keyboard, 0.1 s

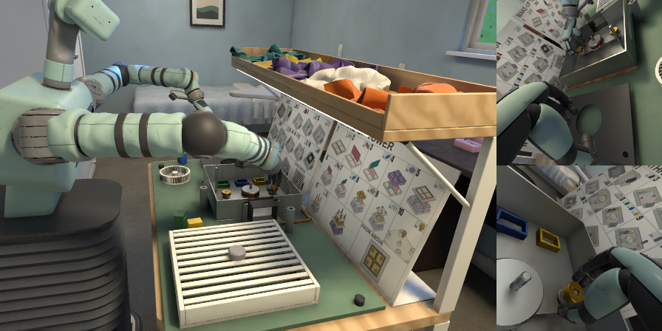R 97 469 1001, 8 98 17, 39 -19 90, 34, tips 13 16 105, 17 62 105, 3 63 106. L -146 376 1271, 1 100 0, -82 0 57, 19, tips 14 -17 90, 14 -61 92, 5 -36 62. Base. Camera 521, 2 37 93, 100 -4 0

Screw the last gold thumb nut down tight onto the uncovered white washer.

R> d1 q6
